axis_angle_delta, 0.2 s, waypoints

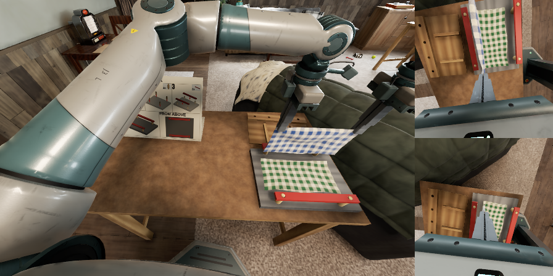R 564 -427 1029, 0 0 -100, -99 -11 0, 2. L 538 -179 1029, 0 0 -100, -99 -11 0, 2. Base. Head 9 48. Camera 133 9 1386, 66 11 -75, 16 -99 0

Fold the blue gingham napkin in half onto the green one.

right position: 0.0 0.2 0.1; gripper: 0.0
left position: 0.0 0.1 0.0; gripper: 0.0
base: 0.0 0.0 0.0
head: 0.1 -0.1
